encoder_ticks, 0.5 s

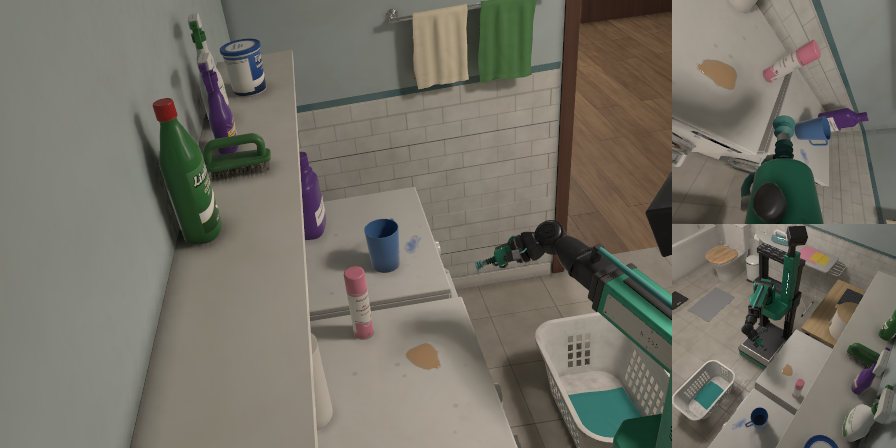R joints -23 98 2 43 60 -64 41, 560 378 1071, 16 91 -38, 38 30 88, 40. Torso joints 571. Camera -701 678 2101, 83 2 -55, -8 -99 -15
1788,3164,2,43,2729,1323,2511,40,571

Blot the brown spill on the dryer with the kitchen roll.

1657,3102,2,23,2885,1430,2619,40,571
